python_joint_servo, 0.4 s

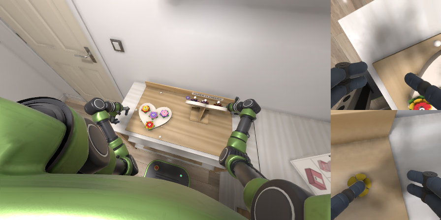R joints 17 23 76 33 -84 72, 676 -353 33, 38 -22 -90, -14 -97 18, 62, tips 0 -40 139, 12 39 140, -12 39 140. L joints 46 -6 128 41 -106 121, 355 406 111, 0 0 -100, 86 -50 0, 53, tips 0 36 133, 12 -34 134, -12 -35 135. Torso joints 621. Base. Camera 98 19 811, 49 14 -86, 28 -96 0
right.servo_j([0.295, 0.393, 1.335, 0.582, -1.466, 1.251])
right.gripper.move(0.062)
right.move_thumb(0.000, -0.040, 0.139)
right.move_index(0.012, 0.039, 0.140)
right.move_middle(-0.012, 0.039, 0.140)
left.servo_j([0.809, -0.113, 2.242, 0.712, -1.851, 2.109])
left.gripper.move(0.053)
left.move_thumb(0.000, 0.036, 0.133)
left.move_index(0.012, -0.034, 0.134)
left.move_middle(-0.012, -0.035, 0.135)
torso.move(0.621)
base.move(0.000, 0.000, 0.000)

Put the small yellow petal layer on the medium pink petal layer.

right.servo_j([0.297, 0.373, 1.411, 0.575, -1.525, 1.285])
right.gripper.move(0.063)
left.gripper.move(0.054)
left.move_index(0.012, -0.035, 0.134)
